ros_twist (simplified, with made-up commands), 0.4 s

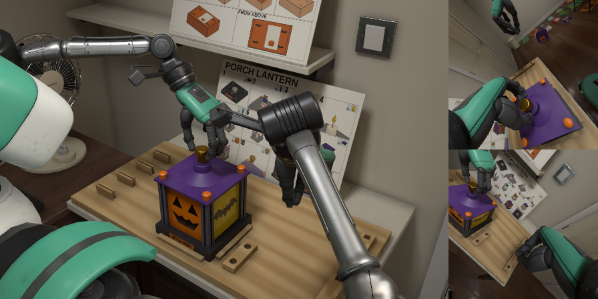R 412 -251 1115, 0 1 -100, 98 20 0, 0, tips 15 40 123, 23 48 125, 6 49 124, -10 42 61, -21 40 54. L 504 10 1068, 0 2 -100, -2 100 2, 35, tips 15 -22 124, 24 -72 126, 6 -72 125, -9 -39 64, -22 -40 58. Base. Camera -119 -508 1556, 69 51 -52, 59 -81 0

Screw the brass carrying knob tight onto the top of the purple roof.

right_twist: {linear: {x: 0.000, y: 0.000, z: 0.000}, angular: {x: 0.00, y: 0.00, z: 0.00}}
right_gripper: {position: 0.000}
right_thumb: {thumb_x: 0.001, thumb_y: -0.002, thumb_z: 0.000}
right_index: {index_x: 0.000, index_y: 0.000, index_z: 0.000}
right_middle: {middle_x: 0.000, middle_y: 0.000, middle_z: 0.000}
right_ring: {ring_x: 0.000, ring_y: 0.000, ring_z: 0.000}
right_little: {little_x: 0.000, little_y: 0.000, little_z: 0.000}
left_twist: {linear: {x: -0.002, y: -0.002, z: 0.000}, angular: {x: 0.00, y: -0.01, z: 1.83}}
left_gripper: {position: 0.035}
left_thumb: {thumb_x: 0.000, thumb_y: 0.000, thumb_z: 0.000}
left_index: {index_x: 0.000, index_y: 0.003, index_z: 0.000}
left_middle: {middle_x: 0.000, middle_y: 0.000, middle_z: 0.000}
left_ring: {ring_x: 0.000, ring_y: -0.002, ring_z: 0.001}
left_little: {little_x: -0.001, little_y: 0.000, little_z: 0.004}
cmd_vel: {linear: {x: 0.000, y: 0.000}, angular: {z: 0.000}}
